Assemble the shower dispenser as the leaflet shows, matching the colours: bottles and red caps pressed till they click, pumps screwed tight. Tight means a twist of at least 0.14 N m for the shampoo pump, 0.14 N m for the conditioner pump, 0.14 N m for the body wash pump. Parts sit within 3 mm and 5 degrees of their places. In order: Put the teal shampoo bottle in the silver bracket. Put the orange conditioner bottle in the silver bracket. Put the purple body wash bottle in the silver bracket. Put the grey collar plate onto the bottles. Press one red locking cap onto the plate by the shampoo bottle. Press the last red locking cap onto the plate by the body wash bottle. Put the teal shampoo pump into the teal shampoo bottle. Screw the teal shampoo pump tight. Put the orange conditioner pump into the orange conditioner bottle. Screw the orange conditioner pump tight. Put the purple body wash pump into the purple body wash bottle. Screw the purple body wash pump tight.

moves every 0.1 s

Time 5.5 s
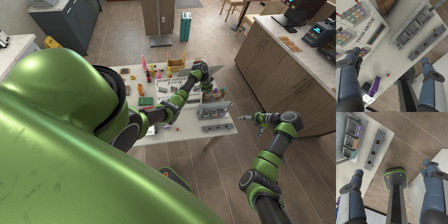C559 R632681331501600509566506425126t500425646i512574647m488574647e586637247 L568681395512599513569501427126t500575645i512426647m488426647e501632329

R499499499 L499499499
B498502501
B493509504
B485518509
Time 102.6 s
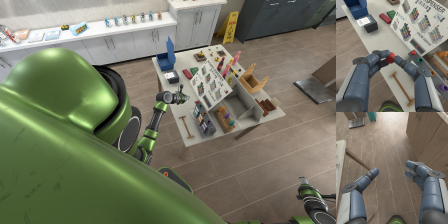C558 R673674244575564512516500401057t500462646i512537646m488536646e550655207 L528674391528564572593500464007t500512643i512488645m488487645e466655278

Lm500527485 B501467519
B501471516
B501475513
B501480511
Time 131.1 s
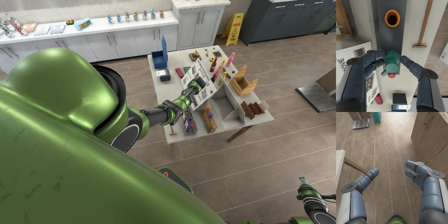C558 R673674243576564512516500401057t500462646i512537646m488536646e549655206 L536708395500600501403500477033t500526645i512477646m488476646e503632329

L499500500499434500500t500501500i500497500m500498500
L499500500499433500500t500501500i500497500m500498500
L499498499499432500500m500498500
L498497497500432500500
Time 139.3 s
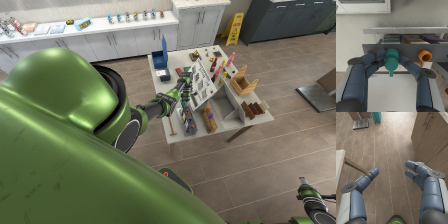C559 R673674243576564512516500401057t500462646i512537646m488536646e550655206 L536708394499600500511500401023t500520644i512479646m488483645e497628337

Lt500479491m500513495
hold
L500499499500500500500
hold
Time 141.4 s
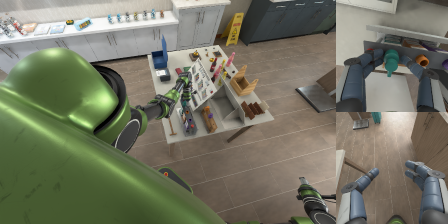C559 R673674243576564512516500401057t500462646i512537646m488536646e549655206 L536708394499600500535500406038t500528645i512473646m488473646e494630335

L499491498500469500500t500501500
L499481499501483499500t500503500i500497500m500497500
L500466496502494498500t500512500i500488500m500489500
L501456493503498497500m500488500
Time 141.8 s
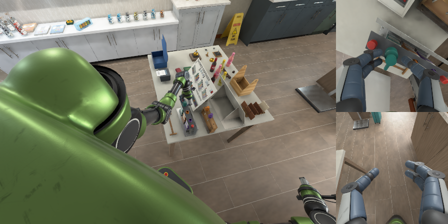C559 R673674243576564512516500401057t500462646i512537646m488536646e550655206 L536702394500600500559500419045t500531645i512470646m488470647e490636330

L504455483506498494500
L507460472509497490500
L509465462512496487500
L510466458514495485500
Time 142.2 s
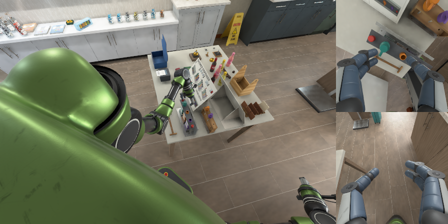C559 R673674243576564512516500401057t500462646i512537646m488536646e549655206 L539688387510599510562502422062t500540645i512461646m488461646e485644317

L510466457515495484500
L511467456515495483500
L511467457515495483500
L511468457515495483500
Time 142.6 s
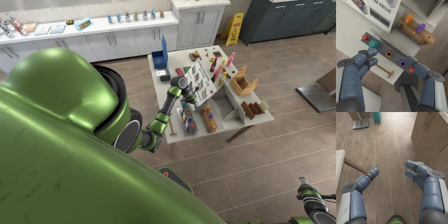C558 R673674243576564512516500401057t500462646i512537646m488536646e550655206 L543676373527592529568503427062t500540645i512461646m488461646e477653298

L512467457515495483500
L511467457516495483500
L511468458515496484500
L510470460515496484500
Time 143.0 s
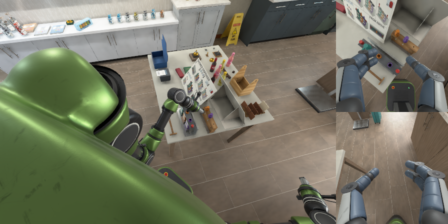C558 R673674243576564512516500401057t500462646i512537646m488536646e550655206 L547664358541578547573502432062t500540645i512461646m488461646e467655279

L509475468512497487500
L506482476509497490500
L503489486505498494500
hold
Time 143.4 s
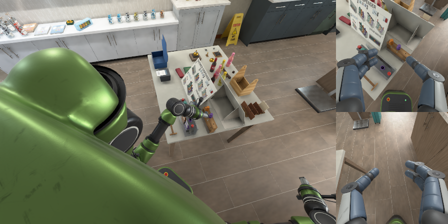C558 R673674244576564512516500401057t500462646i512537646m488536646e550655207 L551657350548566557576501435062t500540645i512461646m488461646e459654269

hold
hold
hold
hold
hold
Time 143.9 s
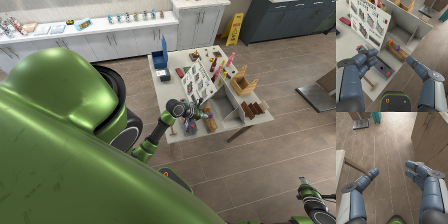C558 R673674243576564512516500401057t500462646i512537646m488536646e550655206 L551657349549565558576500435062t500540645i512461646m488461646e458654268

hold
hold
L499500499
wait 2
B500499501
B502495507
B504489515
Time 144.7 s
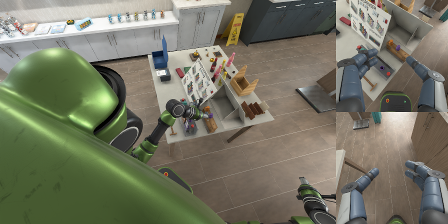C558 R673674243576564512516500401057t500462646i512537646m488536646e551655206 L551657349549565558576500435062t500540645i512461646m488461646e458654268

B506482525
L502499499501500500500 B508475533
L502499498 B511468542
B514462550
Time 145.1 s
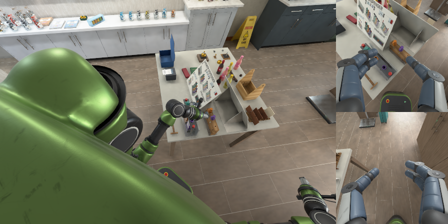C558 R674674243576564512516500401057t500462646i512537646m488536646e551655206 L551657349549565558576500435062t500540645i512461646m488461646e459654268

B516457557
B518453563
B519449569
B521446575
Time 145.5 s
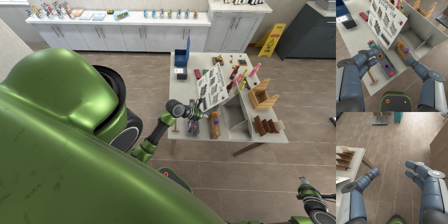C558 R673674244576564512516500401057t500462646i512537646m488536646e551655207 L551657349549565558576501435062t500540645i512461646m488461646e458654268

B523443579
B524440581
B524439582
B524439583
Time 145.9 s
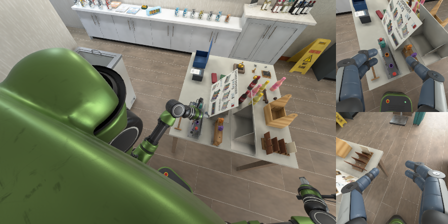C558 R673674244576564512516500401057t500462646i512537646m488536646e550655207 L551657349549565558576501435062t500540645i512461646m488461646e458654268

B525439584
B524440583
B523441580
B522444576
